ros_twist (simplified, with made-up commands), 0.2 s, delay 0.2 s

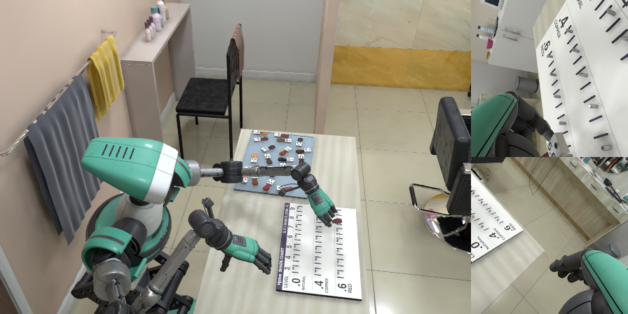R 502 -206 1171, 1 1 -100, 92 38 1, 96, tips 15 -12 123, 21 106 124, 4 106 125, -13 107 122, -28 104 102. L 688 291 912, 43 24 -87, -48 88 0, 11, tips 15 -29 124, 15 -65 125, 7 -45 63, -11 -43 56, -22 -42 51. Base. Camera 735 -1010 2191, -24 76 -61, 96 28 -2

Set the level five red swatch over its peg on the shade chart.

right_twist: {linear: {x: 0.000, y: 0.000, z: 0.000}, angular: {x: 0.00, y: 0.00, z: 0.00}}
right_gripper: {position: 0.096}
right_thumb: {thumb_x: 0.000, thumb_y: 0.000, thumb_z: 0.000}
right_index: {index_x: 0.000, index_y: 0.000, index_z: 0.000}
right_middle: {middle_x: 0.000, middle_y: 0.000, middle_z: 0.000}
right_ring: {ring_x: 0.000, ring_y: 0.000, ring_z: 0.000}
right_little: {little_x: 0.000, little_y: 0.000, little_z: 0.000}
left_twist: {linear: {x: 0.085, y: -0.133, z: -0.033}, angular: {x: 0.00, y: 0.00, z: -0.57}}
left_gripper: {position: 0.000}
left_thumb: {thumb_x: 0.000, thumb_y: 0.000, thumb_z: 0.000}
left_index: {index_x: 0.000, index_y: 0.000, index_z: 0.000}
left_middle: {middle_x: 0.000, middle_y: 0.000, middle_z: 0.000}
left_ring: {ring_x: 0.000, ring_y: 0.000, ring_z: 0.000}
left_little: {little_x: 0.000, little_y: 0.000, little_z: 0.000}
cmd_vel: {linear: {x: 0.000, y: 0.000}, angular: {z: 0.00}}
